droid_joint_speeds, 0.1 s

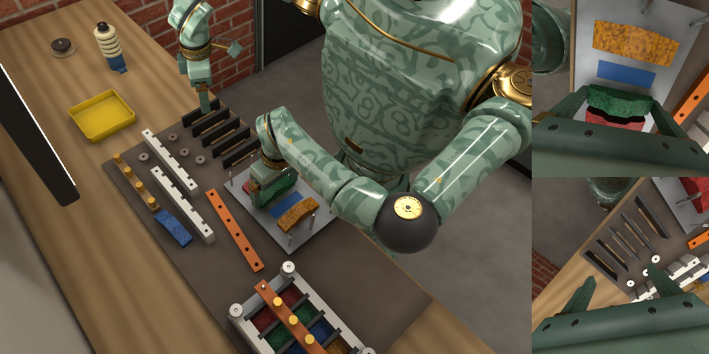R joints 123 69 -108 128 -116 106 -125, 400 -296 954, 0 0 -100, 52 86 0, 89. L joints 95 8 -98 103 112 -100 36, 401 -28 843, 0 0 -100, 100 -1 0, 107. Torso joints 251. Base. Camera 737 325 1597, -37 -43 -82, -76 65 1

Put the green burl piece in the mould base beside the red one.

[-0.28, -0.43, 0.12, -0.35, 0.06, -0.23, 0.63, 0.55, 0.10, 0.00, 0.03, 0.03, 0.11, -0.03, 0.03, 0.00, 0.000, 0.000, 0.000, 0.00]
